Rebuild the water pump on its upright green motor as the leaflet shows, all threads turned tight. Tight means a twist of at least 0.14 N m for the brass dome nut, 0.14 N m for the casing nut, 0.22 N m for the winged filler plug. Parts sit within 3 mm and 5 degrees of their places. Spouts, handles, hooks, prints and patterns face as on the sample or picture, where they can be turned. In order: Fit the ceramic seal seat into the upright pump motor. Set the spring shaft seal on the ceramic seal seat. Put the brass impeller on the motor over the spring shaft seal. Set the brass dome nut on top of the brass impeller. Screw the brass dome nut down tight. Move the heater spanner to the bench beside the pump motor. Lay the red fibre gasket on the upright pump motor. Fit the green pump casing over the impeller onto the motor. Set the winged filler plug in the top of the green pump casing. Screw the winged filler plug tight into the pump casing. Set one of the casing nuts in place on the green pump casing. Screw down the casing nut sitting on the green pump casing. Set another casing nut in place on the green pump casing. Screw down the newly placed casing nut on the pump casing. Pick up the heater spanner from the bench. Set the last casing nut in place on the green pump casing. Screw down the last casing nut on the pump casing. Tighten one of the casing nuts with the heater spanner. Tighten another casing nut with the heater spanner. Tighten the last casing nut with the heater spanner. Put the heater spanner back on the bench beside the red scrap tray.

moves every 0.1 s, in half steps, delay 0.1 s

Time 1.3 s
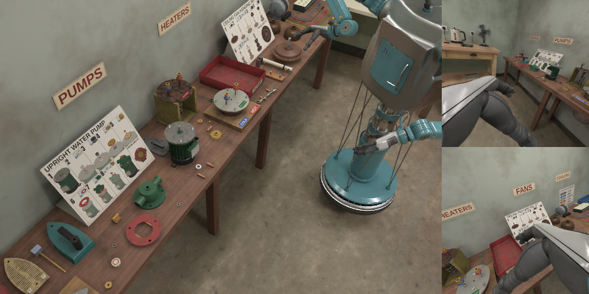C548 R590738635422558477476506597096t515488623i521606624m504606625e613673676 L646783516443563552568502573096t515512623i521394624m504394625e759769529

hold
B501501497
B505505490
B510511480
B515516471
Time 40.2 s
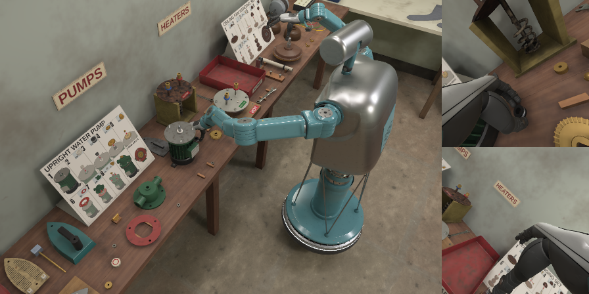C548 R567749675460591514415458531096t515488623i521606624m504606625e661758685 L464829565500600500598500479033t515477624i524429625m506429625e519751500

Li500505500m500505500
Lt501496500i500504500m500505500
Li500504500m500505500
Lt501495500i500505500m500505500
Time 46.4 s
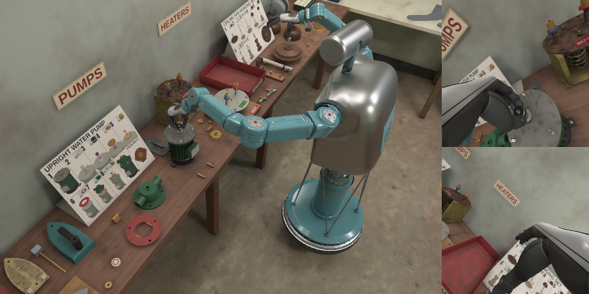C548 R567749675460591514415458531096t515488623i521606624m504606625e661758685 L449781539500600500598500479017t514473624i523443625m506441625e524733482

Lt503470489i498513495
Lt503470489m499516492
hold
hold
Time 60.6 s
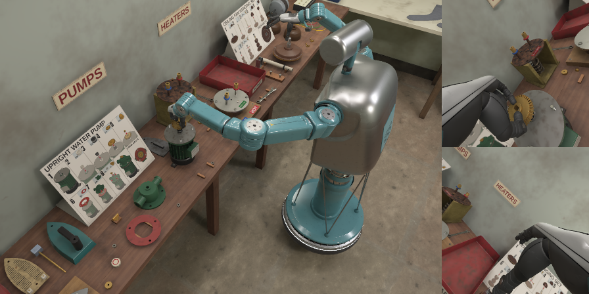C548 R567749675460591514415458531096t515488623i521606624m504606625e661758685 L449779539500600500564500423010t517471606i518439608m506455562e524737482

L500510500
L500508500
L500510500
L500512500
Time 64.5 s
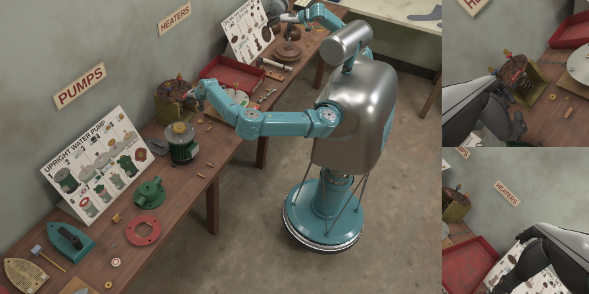C548 R567749675460591514415458531096t515488623i521606624m504606625e661758685 L468786574499600501572501430011t517471606i517435608m507456574e522733492

L549574595502494500500
L540594577502494500500e491530567
L529610555e495540556
L517610531502496500500
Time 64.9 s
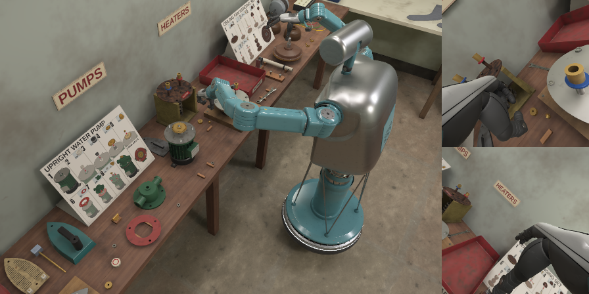C548 R567749675460591514415458531096t515488623i521606624m504606625e661758685 L478804593499600501574502433011t517471606i517434608m507456575e519737507

L508600513502496500500
L503574505
L500542500500498502500
L500516498
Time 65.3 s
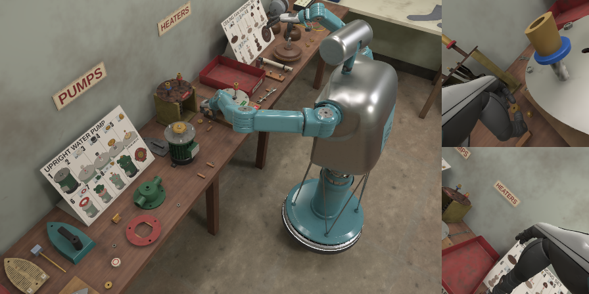C548 R567749675460591514415458531096t515488623i521606624m504606625e661758685 L479822596499600502576502435011t517471606i517434608m507456575e519748514

L500506498
hold
hold
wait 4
L499518504500496500500
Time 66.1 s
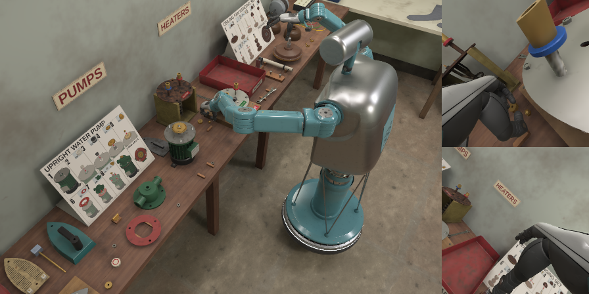C548 R567749675460591514415458531096t515488623i521606624m504606625e661758685 L479824596498600502576503435011t517471606i517434608m507456575e519749514

L499536506500494500500
L499544506e503522517
L500542502502498500500e502518514
L502534500e503518509
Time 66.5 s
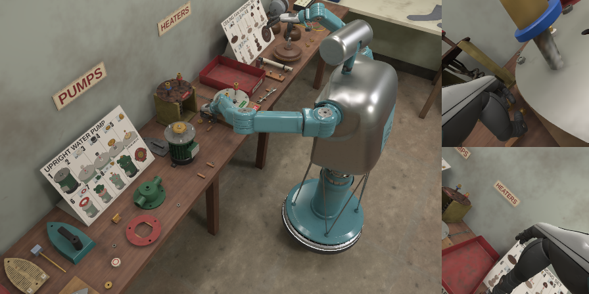C548 R567749675460591514415458531096t515488623i521606624m504606625e661758685 L479830597498600501578503437011t517471606i517434608m507456575e519753516

L500524500
L500512500
hold
hold
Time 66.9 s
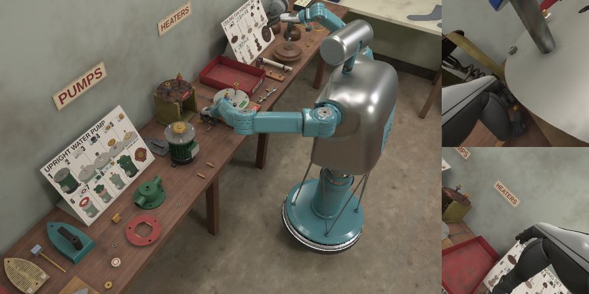C548 R567748675460591514415458531096t515488623i521606624m504606625e661758685 L479834597498600503578503438011t517471606i517434608m507456575e520755518

Lt500498501i500503500
Lt500496501i500505500
hold
Li501505501
Lt501497501i501505501
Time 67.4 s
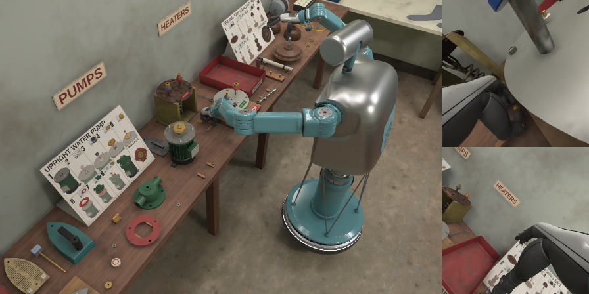C548 R567749675460591514415458531096t515488623i521606624m504606625e661758685 L479834597498600502578503438007t517469606i518438607m507456575e520755518

hold
Lt500498500i500505500
Lt501501499i500501499m500500499
Lt501498498i501503498m500500497
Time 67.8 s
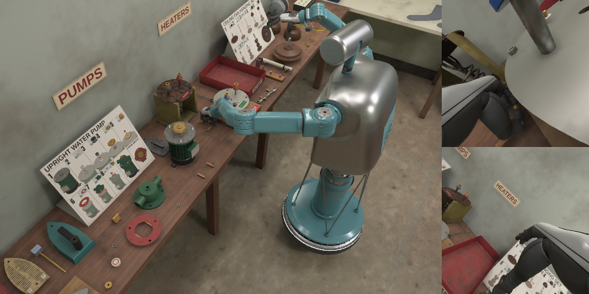C548 R567749675460591514415458531096t515488623i521606624m504606625e661758685 L479834597498600503578504438003t517467606i519442608m507456575e520755518

Lt501495497i501505497
Lm500500497
Lt500494498i501507497m500500497
Lm500500497
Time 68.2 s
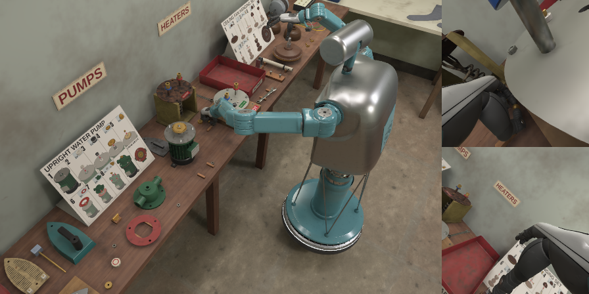C548 R567749675460591514415458531096t515488623i521606624m504606625e661758685 L479834597498600503578504438002t518466605i519442607m507456572e520755518

Lm500500497
hold
Lm500500497
L500500500
L500490500
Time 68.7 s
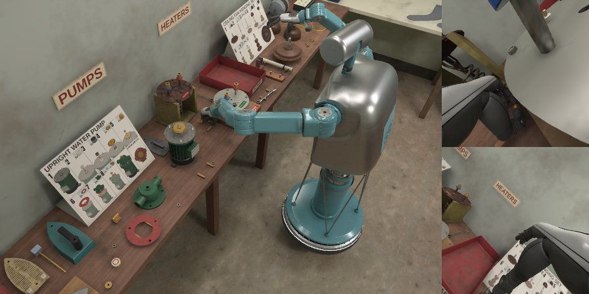C548 R567749675460591514415458531096t515488623i521606624m504606625e661758685 L479834597498600503578504438002t518466606i519442607m507456568e520755518

L500474500m500500497
L500454498
L500424498500498500500
L500400500498494498500e496440485
